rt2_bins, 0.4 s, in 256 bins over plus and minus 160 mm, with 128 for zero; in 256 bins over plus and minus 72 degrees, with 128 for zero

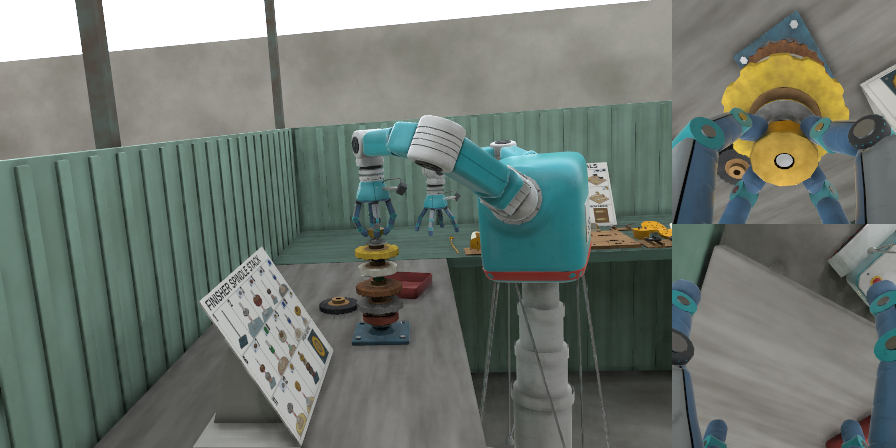R 393 -352 915, 1 0 -100, 1 100 0, 126, tips 0 -73 123, 73 0 123, 0 72 123, -72 0 123. L 343 356 1049, -1 0 -100, -49 87 0, 32, tips 0 24 122, 23 0 123, 0 -22 122, -23 0 123. Base. Camera -199 1695 1324, 43 -89 -17, -90 -42 -7

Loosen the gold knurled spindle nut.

0 128 128 128 128 128 128 0 128 128 128 128 128 128 128 128 128 128 128 128 127 128 128 128 128 125 183 128 146 137 156 129 144 128 101 143 101 129 144 128 128 128
